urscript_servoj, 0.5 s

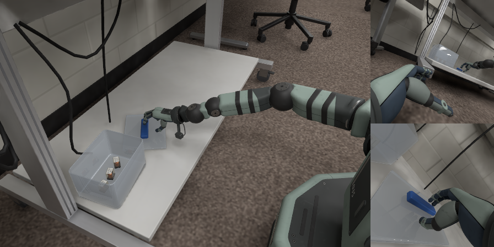R joints 80 26 78 49 6 17 -78, 778 -209 187, 50 4 -86, 86 7 50, 41, tips 13 15 104, 20 68 106, 5 69 105, -8 34 55. L joints 36 60 65 96 -69 -14 -47, 400 190 104, 33 -93 -14, -92 -29 -25, 81, tips 13 10 103, 18 -89 104, 3 -89 105, -11 -90 102. Torso joints 13. Camera 306 474 891, 33 -69 -64, -90 -44 0
servoj([1.3956, 0.4580, 1.3529, 0.8633, 0.1133, 0.2994, -1.3662]) # right
rq_move(126) # right
set_thumb([0.013, 0.015, 0.104]) # right
set_index([0.020, 0.068, 0.106]) # right
set_middle([0.005, 0.069, 0.105]) # right
set_ring([-0.008, 0.034, 0.055]) # right
servoj([0.6231, 1.0421, 1.1394, 1.6753, -1.2005, -0.2367, -0.8198]) # left
rq_move(0) # left
set_thumb([0.013, 0.010, 0.103]) # left
set_index([0.018, -0.089, 0.104]) # left
set_middle([0.003, -0.089, 0.105]) # left
set_ring([-0.011, -0.090, 0.102]) # left
set_torso([0.013])

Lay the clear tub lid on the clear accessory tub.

servoj([1.3900, 0.4751, 1.3460, 0.8914, 0.1110, 0.3075, -1.3665]) # right
rq_move(64) # right
set_thumb([0.011, -0.005, 0.103]) # right
set_middle([0.005, 0.068, 0.105]) # right
set_ring([-0.008, 0.034, 0.056]) # right
servoj([0.6239, 1.0430, 1.1390, 1.6767, -1.1989, -0.2357, -0.8200]) # left
